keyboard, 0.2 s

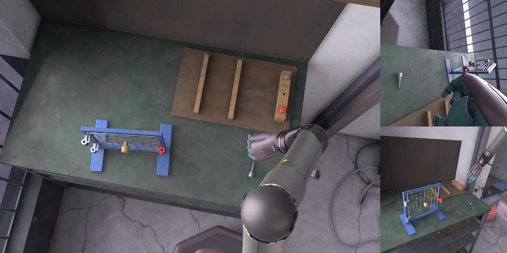R 204 1258 274, 0 88 48, -88 22 -42, 23, tips 15 21 124, 15 73 125, 6 43 74, -10 40 66, -21 39 59. Base. Camera 2282, 0 97 25, 100 0 0

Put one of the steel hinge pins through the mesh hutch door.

> f8 s5 k1 q7 l3 x1
